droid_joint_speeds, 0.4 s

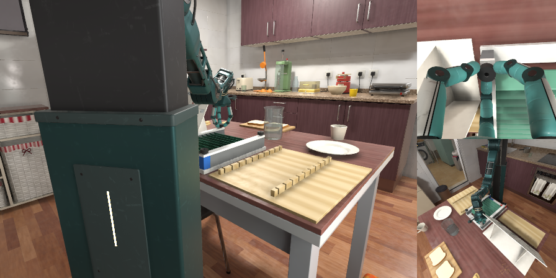R joints 4 42 65 21 -68 151, 672 2 89, 6 3 -100, -91 -41 -7, 23, tips 0 -20 153, 18 10 152, -17 10 154. Torso joints 648. Base. Camera -450 -238 322, 93 25 -26, 26 -97 -2

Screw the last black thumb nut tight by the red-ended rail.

[0.09, 0.12, -0.24, 0.53, -0.23, -0.93, 0.80, 0.000, -0.017, 0.001, 0.015, 0.009, 0.003, -0.019, 0.010, 0.003, 0.000, 0.000, 0.000, 0.000]
